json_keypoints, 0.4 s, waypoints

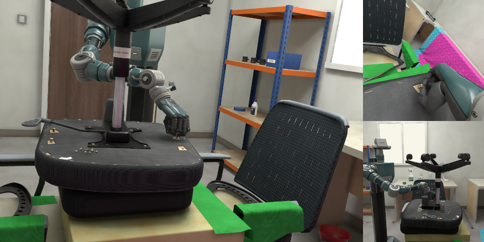R 378 409 821, 2 8 -100, 17 98 9, 0, tips 17 34 106, 19 53 108, 7 45 75, -10 41 66, -22 40 59. Camera 1526 889 1144, -91 -37 -21, -40 91 11
{"arm": {"points": [376.0, 399.2, 940.7, 376.8, 399.4, 820.3, 380.2, 419.0, 822.1], "thumb": [17.0, 34.3, 106.3], "index": [19.2, 52.8, 108.0], "middle": [6.8, 45.0, 74.6], "ring": [-9.6, 41.4, 66.5], "little": [-21.5, 40.0, 59.3]}}

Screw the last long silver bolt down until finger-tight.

{"arm": {"points": [374.3, 400.0, 940.9, 374.6, 397.8, 820.3, 378.9, 422.5, 822.5], "thumb": [14.8, 30.7, 106.4], "index": [22.6, 57.7, 107.9], "middle": [6.7, 45.0, 74.7], "ring": [-9.6, 41.4, 66.6], "little": [-21.4, 40.0, 59.3]}}
